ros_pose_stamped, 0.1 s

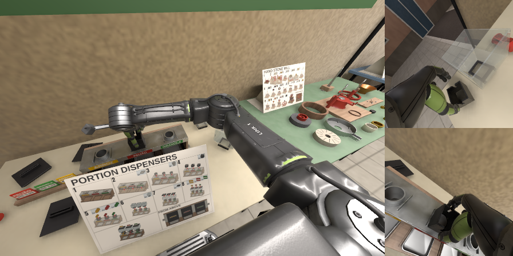R 538 71 181, 1 0 -100, 100 -1 1, 68, tips 15 5 125, 24 88 126, 7 88 126, -10 41 65, -22 39 59. L 238 673 96, -1 0 -100, -35 -94 0, 70, tips 15 -5 124, 24 -89 126, 7 -90 125, -10 -40 66, -21 -39 59. Base. Head -21 45. Camera 97 -26 616, 66 -26 -70, -37 -93 0
right_pose: {position: {x: 0.5383, y: 0.0714, z: 0.1814}, orientation: {x: 0.709, y: 0.705, z: 0.000, w: 0.004}}
right_gripper: {position: 0.0680}
right_thumb: {thumb_x: 0.0146, thumb_y: 0.0051, thumb_z: 0.1246}
right_index: {index_x: 0.0243, index_y: 0.0882, index_z: 0.1256}
right_middle: {middle_x: 0.0066, middle_y: 0.0881, middle_z: 0.1258}
right_ring: {ring_x: -0.0100, ring_y: 0.0410, ring_z: 0.0648}
right_little: {little_x: -0.0217, little_y: 0.0393, little_z: 0.0591}
left_pose: {position: {x: 0.2384, y: 0.6726, z: 0.0963}, orientation: {x: -0.984, y: 0.176, z: 0.003, w: 0.001}}
left_gripper: {position: 0.0700}
left_thumb: {thumb_x: 0.0147, thumb_y: -0.0046, thumb_z: 0.1244}
left_index: {index_x: 0.0239, index_y: -0.0894, index_z: 0.1255}
left_middle: {middle_x: 0.0065, middle_y: -0.0897, middle_z: 0.1254}
left_ring: {ring_x: -0.0101, ring_y: -0.0402, ring_z: 0.0661}
left_little: {little_x: -0.0211, little_y: -0.0392, little_z: 0.0594}
base: {forward: 0.0000, left: 0.0000, turn_left: 0.000}
head: {pan: -0.375, tilt: 0.782}

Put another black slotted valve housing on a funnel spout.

right_pose: {position: {x: 0.5382, y: 0.0709, z: 0.1977}, orientation: {x: 0.709, y: 0.705, z: 0.000, w: 0.004}}
right_thumb: {thumb_x: 0.0146, thumb_y: 0.0052, thumb_z: 0.1247}
right_index: {index_x: 0.0233, index_y: 0.0882, index_z: 0.1257}
right_middle: {middle_x: 0.0066, middle_y: 0.0880, middle_z: 0.1258}
right_ring: {ring_x: -0.0100, ring_y: 0.0400, ring_z: 0.0657}
right_little: {little_x: -0.0214, little_y: 0.0393, little_z: 0.0586}
left_gripper: {position: 0.0703}
left_thumb: {thumb_x: 0.0148, thumb_y: -0.0045, thumb_z: 0.1244}
left_index: {index_x: 0.0239, index_y: -0.0898, index_z: 0.1254}
left_middle: {middle_x: 0.0068, middle_y: -0.0899, middle_z: 0.1254}
left_ring: {ring_x: -0.0102, ring_y: -0.0403, ring_z: 0.0655}
left_little: {little_x: -0.0216, little_y: -0.0392, little_z: 0.0594}
base: {forward: 0.0000, left: 0.0001, turn_left: 0.000}
